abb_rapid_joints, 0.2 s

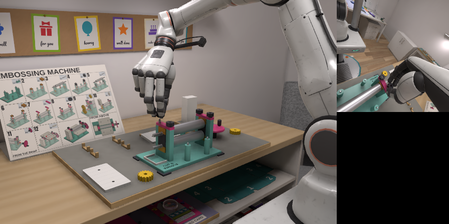R joints 2 22 86 -7 117 -166, 541 95 176, -2 3 -100, -52 86 4, 15, tips 21 48 177, 33 85 178, 8 84 178, -14 61 79, -31 60 72. Torso joints 476. Base. Camera -160 634 415, 75 -61 -27, -63 -78 2
MoveAbsJ [1.7,22.0,85.6,-7.0,117.0,-165.6], vmax, fine, tool0;
g_MoveTo 14.9;
Set_thumb [21.4,48.1,176.5];
Set_index [33.3,85.1,177.9];
Set_middle [8.4,83.5,177.8];
Set_ring [-14.2,60.6,79.5];
Set_little [-31.1,59.5,72.4];
Set_torso [475.9];
Set_base [0.0,0.0,0.0];

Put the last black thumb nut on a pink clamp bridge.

MoveAbsJ [1.6,22.3,85.3,-7.5,116.8,-165.9], vmax, fine, tool0;
g_MoveTo 0.2;
Set_thumb [22.3,56.8,174.3];
Set_index [33.0,81.6,176.7];
Set_middle [8.2,78.8,175.9];
Set_ring [-14.3,61.1,79.1];
Set_little [-30.1,58.7,72.3];
Set_base [0.0,0.1,0.0];
